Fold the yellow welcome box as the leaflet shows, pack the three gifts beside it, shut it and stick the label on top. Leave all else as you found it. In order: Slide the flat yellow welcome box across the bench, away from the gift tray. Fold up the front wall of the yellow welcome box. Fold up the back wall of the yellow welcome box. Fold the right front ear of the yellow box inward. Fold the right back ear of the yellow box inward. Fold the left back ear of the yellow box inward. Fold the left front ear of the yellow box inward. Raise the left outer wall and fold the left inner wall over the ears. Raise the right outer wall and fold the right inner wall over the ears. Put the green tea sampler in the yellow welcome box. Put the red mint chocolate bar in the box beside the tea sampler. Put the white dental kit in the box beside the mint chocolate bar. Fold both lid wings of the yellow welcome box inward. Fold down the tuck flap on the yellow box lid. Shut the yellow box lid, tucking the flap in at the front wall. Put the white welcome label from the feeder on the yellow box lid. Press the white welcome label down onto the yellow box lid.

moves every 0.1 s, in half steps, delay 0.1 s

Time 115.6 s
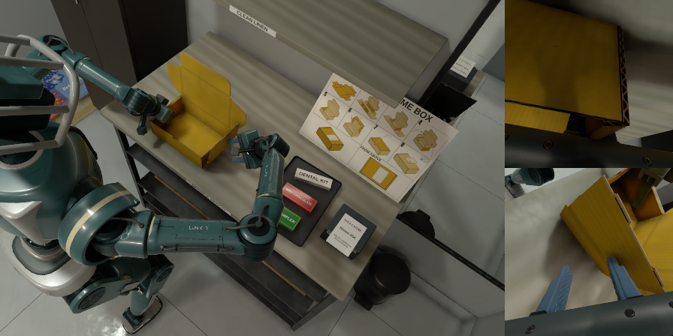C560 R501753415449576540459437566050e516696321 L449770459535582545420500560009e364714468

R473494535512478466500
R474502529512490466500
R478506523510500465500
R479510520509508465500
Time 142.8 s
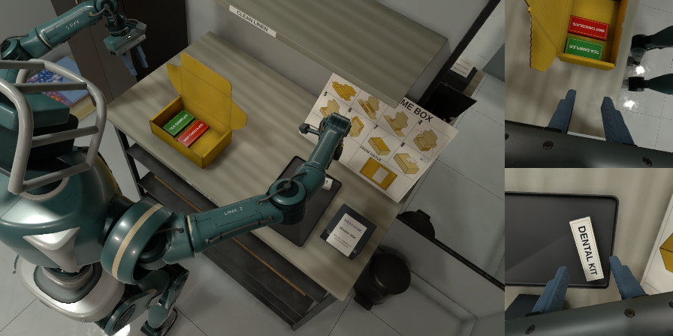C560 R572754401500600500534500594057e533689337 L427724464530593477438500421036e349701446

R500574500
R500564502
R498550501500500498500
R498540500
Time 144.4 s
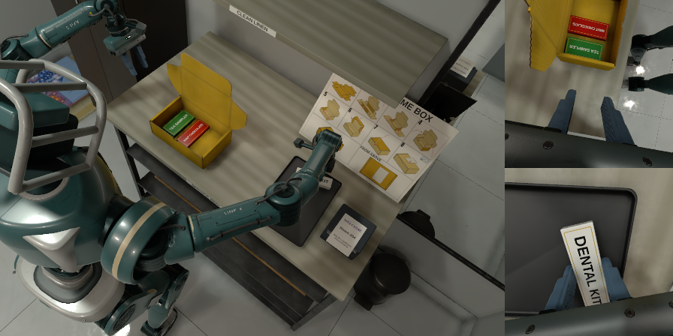C560 R571773401500600500533500594036e532698340 L427724464530593477438500421036e349701446

hold
hold
R491466502500496500500
R476434505500492500500
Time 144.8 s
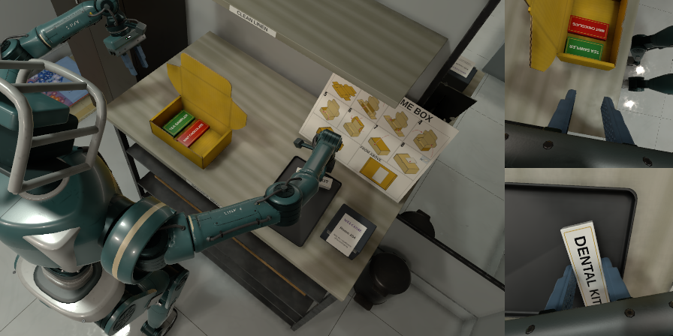C560 R571772401500600500533500594036e533697339 L427724464530593477438500421036e349701446

R445426507500482500500
R413444510500472500500
R390456512500466502500e507462473
R379462514500464502500
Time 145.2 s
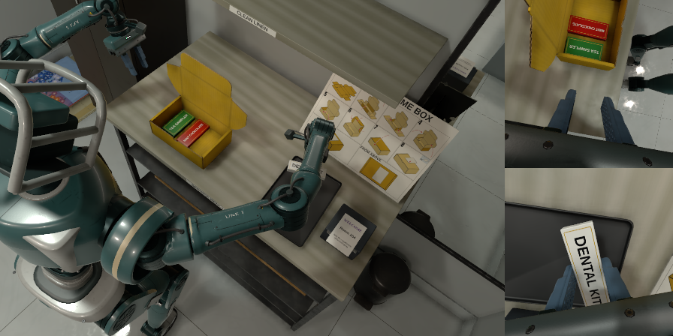C560 R558759403501600500518500598036e535688332 L427724464530593477438500421036e349701446

R375464513500462502500
R371464514500460500500
R371464516500458500500
R374466517500460502500e489476526
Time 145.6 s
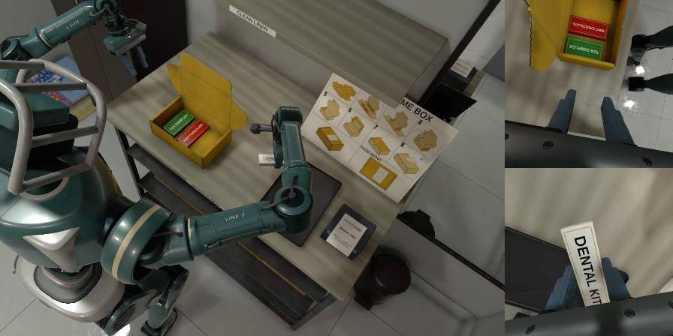C560 R532751405501600500490500599036e534683331 L427724464529593477438500421036e349701446

R377470524500458502500e484476539
R378476534500454502500e475478560
R386490553500448502500
R393500569500444502500
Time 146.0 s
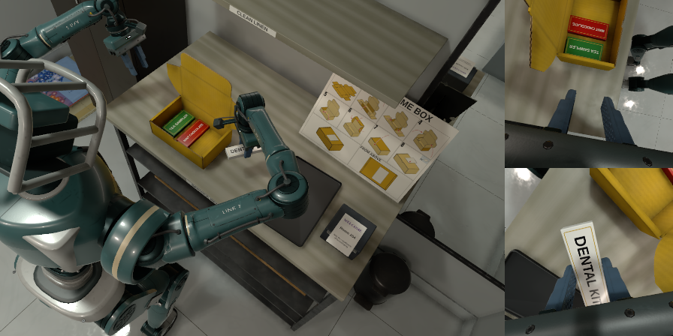C560 R506745411501600500459500591036e530679343 L427724464529593477438500421036e349701446

R399508576500444500500
R405512576500446500500
R425528562500456500500
R448546543500470500500
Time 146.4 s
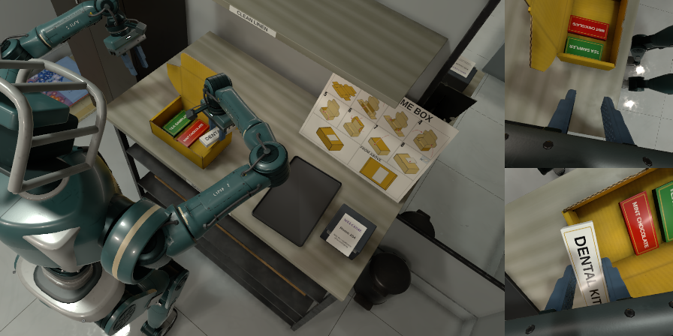C560 R485747426500600499426501568036e518682362 L427724464529593477438500421036e349701446

R476564521502484500500
R492576506e492534515
R500576500e496532509
R500568498
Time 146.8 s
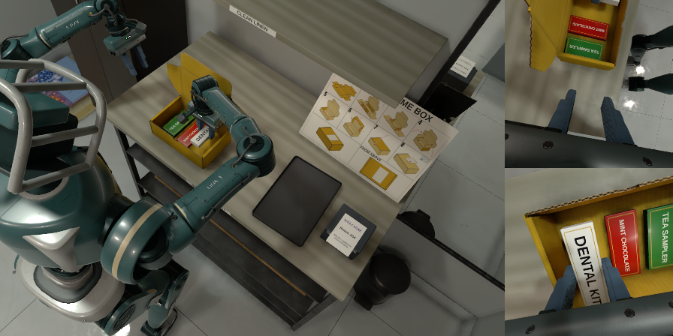C560 R481761430500600500420500560036e515689366 L428724464529593477438500421036e349701446

R500554500
R502542500
R500524500
hold
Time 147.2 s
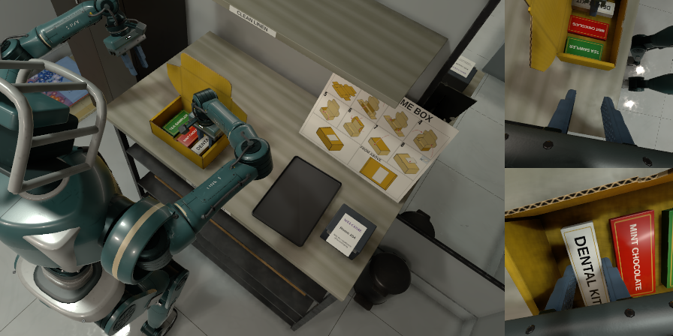C560 R481772430500600500420500560036e515694367 L427724464530593477438500421036e349701446

R500500500
hold
R500498500500500500507 L504500501501500502500
R500492500 L526494502508500510500
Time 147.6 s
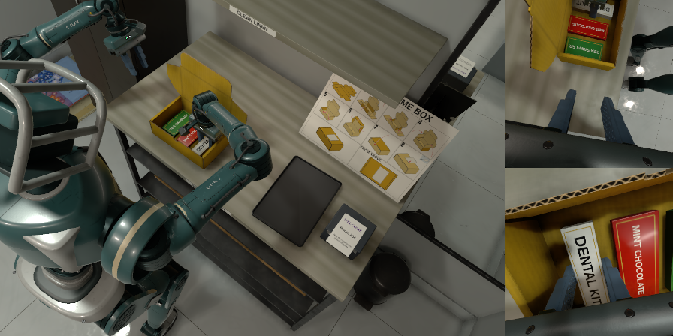C560 R481772430500600500420500560036e515694367 L427724464529593477438500421036e349701446

R500482500 L549486504514498518500
R502454500 L563480505517498523500
R502426499500502500500 L562482507517498523500
R503404497500508500500 L558484514516498518500e580446495
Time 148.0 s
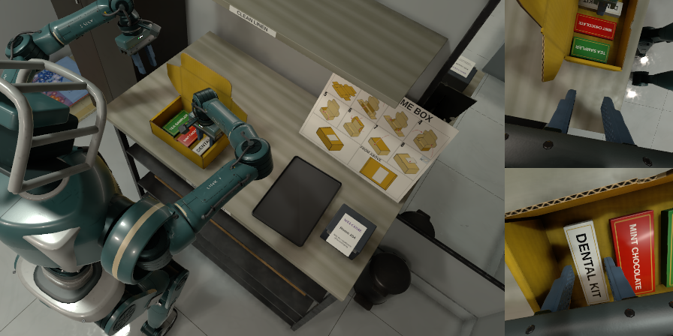C560 R481765430500600500420500560043e516689366 L438721465517598486439499421036e366694447

R506398493500518502500 L554488523513498514500
R512406486499536504500 L548492539508498508500
R518424478499552504500 L543500543
R523434475499564506500e519460464 L525502531
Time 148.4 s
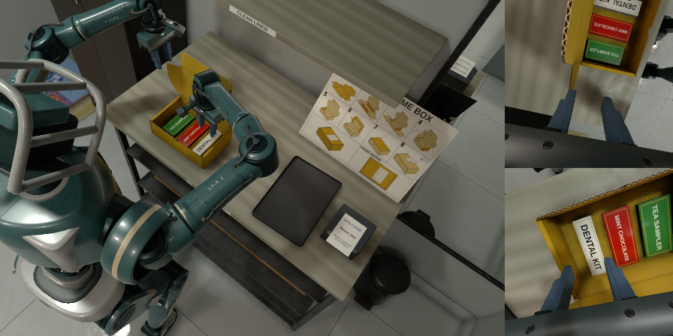C560 R483746428499600500433499574043e519680360 L448719471508599494440500420036e381687444

R523438473499568506500 L509500513
R524438471499570506500
R524442471499570506500
R528442476499570506500
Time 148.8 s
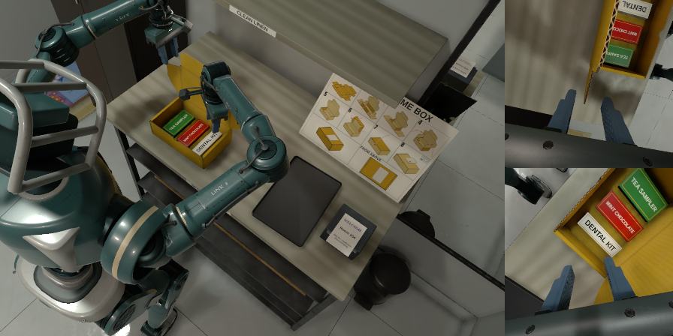C560 R488733422495600501476498597043e523673352 L451719474508599494440500420036e383686443

R532446485499570506500
R545456509499570504500e500476482
R562466534499570504500
R575474555499570506500
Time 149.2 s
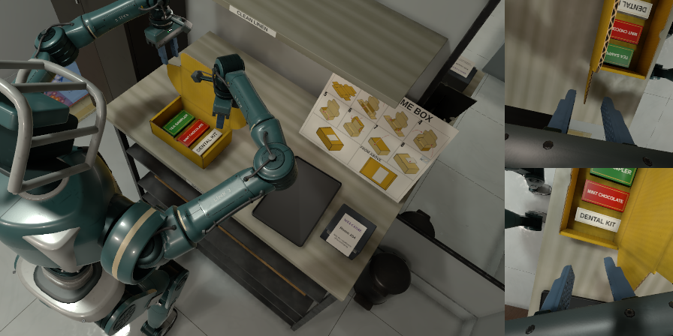C560 R496722421493600504527498596043e523668348 L451719474509599494440500420036e383686443

R576482560499564506500
R552490541500540502500
R519496515500516500500
R502500500
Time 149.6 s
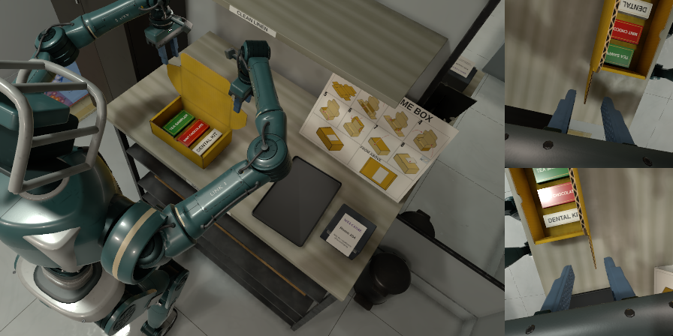C560 R508719431491599506560501580043e521669353 L451719474509599494440500420036e383686443

hold
R500504502500498498492 L500504500500500502497
R499520506500496500500 L502520500500500502497
R496536507498496501500 L502536500498500501500
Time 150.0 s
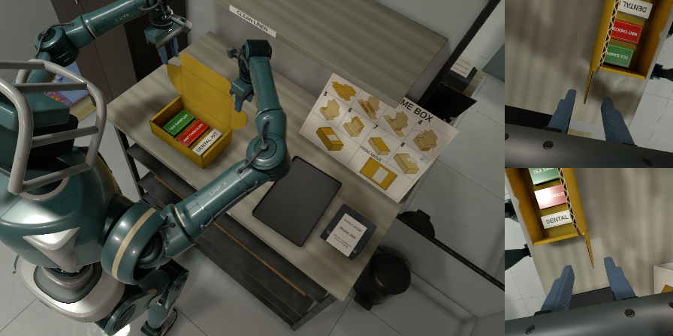C560 R508719431492599506560500580036e521669353 L451719474508599494440500420033e383687443

R496544509498496501500 L502544500
R496544507 L502542500
R497542503 L503542497
R498540501 L503538497
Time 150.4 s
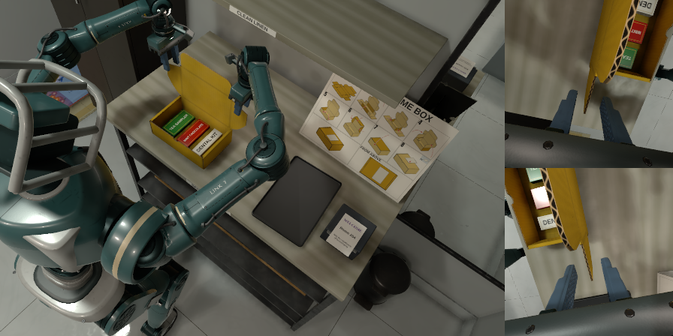C560 R507728433491599505558502581035e521674355 L451728474508599493440499420033e382692444

R498524501 L500526498
hold
R500500500
hold
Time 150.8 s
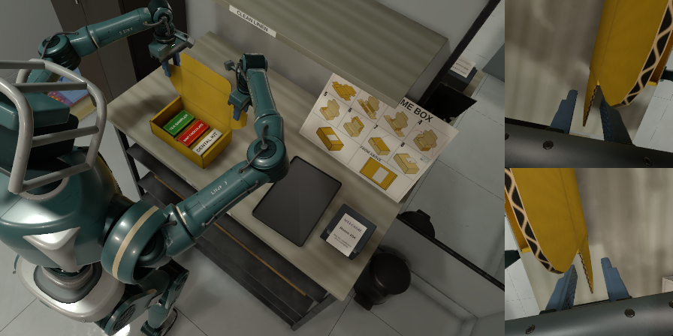C560 R507732433491599505558502581035e521675355 L451732474508599493440499420033e382693444

R500500500
hold
R500498500500500500466 L500500500500500500467
hold
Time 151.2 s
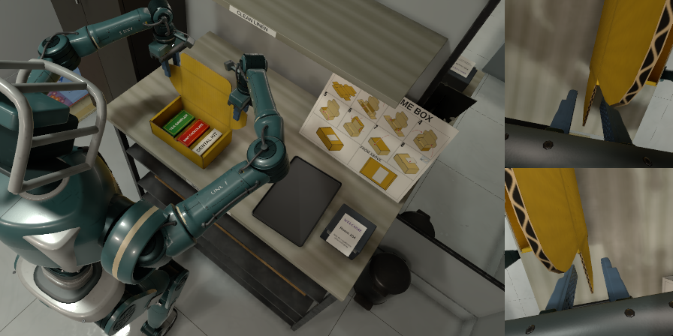C560 R507732433491599505558501581033e521675355 L451732474508599493440499420033e382693444

R500500500
hold
hold
hold
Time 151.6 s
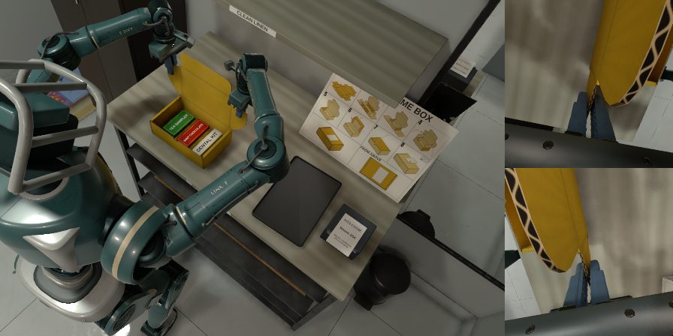C560 R507732433491599505558501581003e521675355 L451732474508599493440499420003e382693444

hold
hold
R500500500500502500500 L500500498500498500500
R500500500500504500500 L500500498500496500500
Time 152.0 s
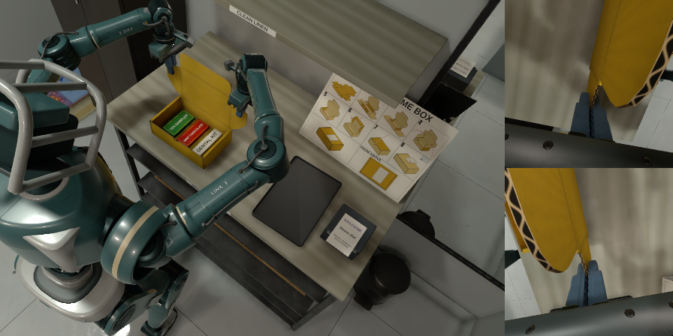C560 R507732433491599505558501581002e521675355 L451732474508599493440499420002e382693444

R497500497500514500500 L499500496500486500500
R495500495500526500500e502488492 L498500493500474500500
R492500492500538500500 L496500491500462500500
R490500491500548500500 L495500488500454500500
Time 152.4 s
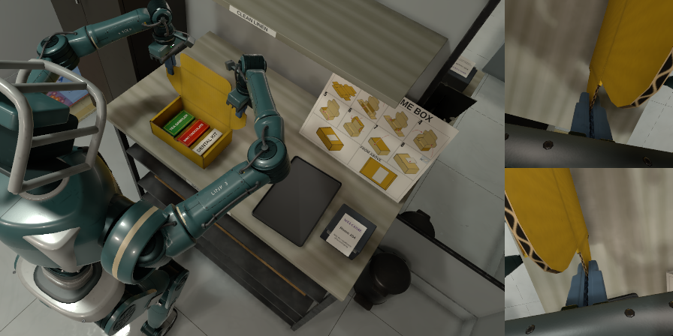C560 R507732432492599506569501573002e522673354 L451732473508599494452498412002e380694445

R488500491500552500500 L495500486500450500500
R485500492500552500500 L496498485500446498500
R485500492500554500500 L497498485500446498500
R485500494500554500500 L499498485500446500500
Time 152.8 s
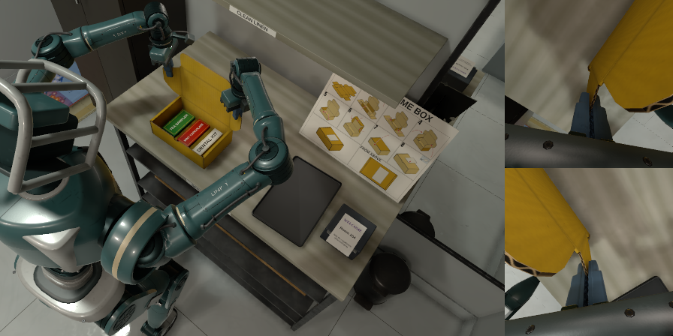C560 R504732430495599509590501543002e522671351 L450733470510600498486499401002e375695446

R487500495500554500500e492478498 L501498486500446500500
R486500497500554500500 L501500486500446500500
R484500498500554500500 L501500486500446500500
R486500499500554500500 L501500486500446500500
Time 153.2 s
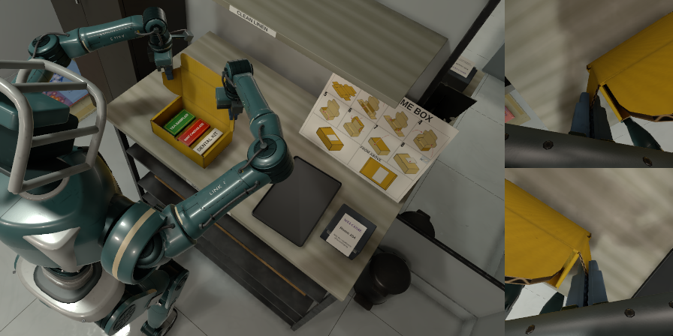C560 R501732429499599510600501506002e521667351 L450732467510600502524500403002e374695446

R485500501500554500500 L503500486500446500500
R487500501500554500500 L505500487500446500500
R487500503500554500500 L507500489500446500500
R489500503500556500500 L507498489500444500500
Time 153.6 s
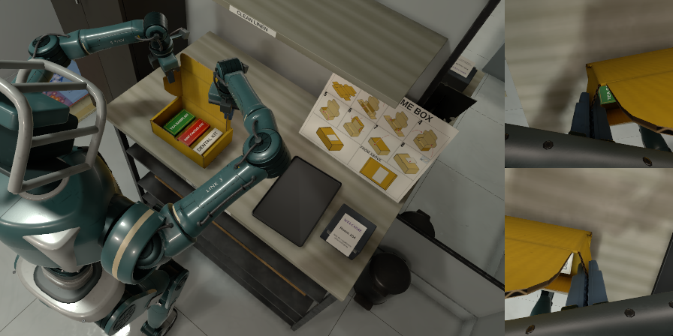C560 R497732429503599510595500469003e518664353 L451733464508599506558500419002e375695446

R489500503500554500500 L506500491500448498500
R489502502503550497500 L504500491503452497500
R491504496510538492500e486474497 L500504490510462492500
R488508489519524488500 L493508486518474486500
